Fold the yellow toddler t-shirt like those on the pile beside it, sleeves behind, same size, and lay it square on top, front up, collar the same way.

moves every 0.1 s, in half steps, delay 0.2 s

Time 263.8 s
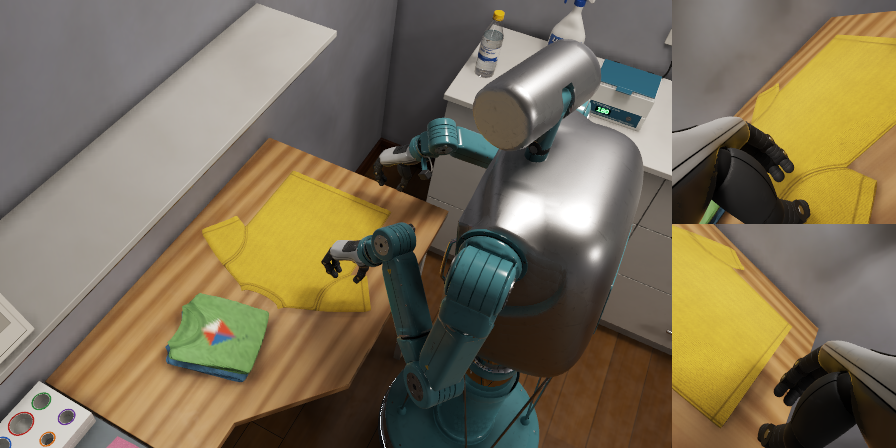C550 R550804534501600499412502548032t515523624i521570625m504571625e636785538 L521803462502600498588498452033t515477624i521430625m504429626e561792393

R486524480 L518526486
R486522482500500502500 L518524486
R486522482 L516522488500500502500
R488520482 L514520488
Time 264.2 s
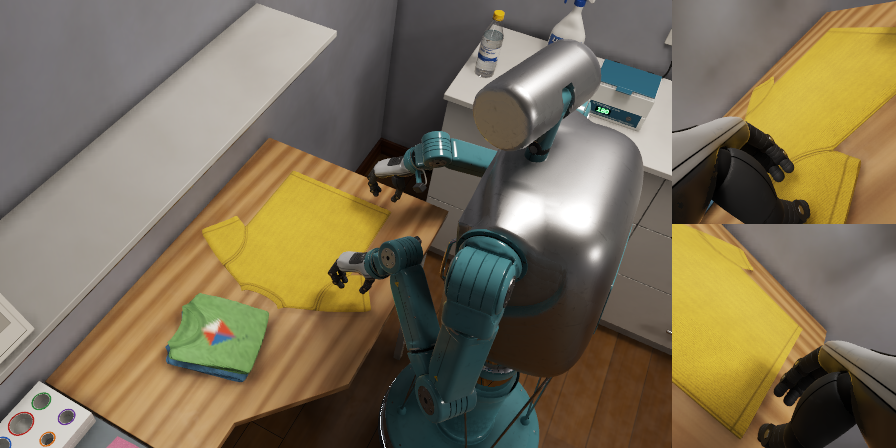C550 R546809530501600500412501547032t515523624i521570625m504571625e635786534 L525809459501600499588498452033t515477624i521430625m504429626e566792386

R490518486 L514520490
R492514488 L512518492
R494510492 L506510494
hold
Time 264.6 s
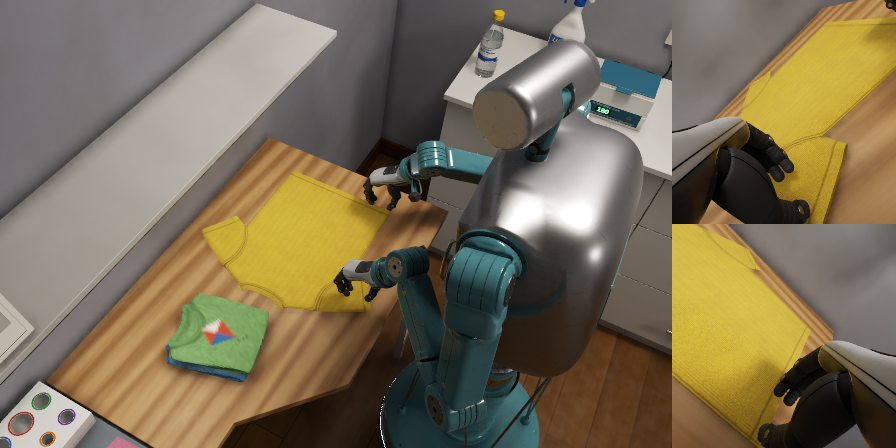C550 R544813527500600500412500548032t515523624i521570625m504571625e633788531 L528813457500600499588499452033t515477624i521430625m504429626e570791381

L500500500
R500500500
hold
R500502500502500502500 L500502500
R500510500 L500510498502500502500
R500516500502500502500 L502518498504500504500
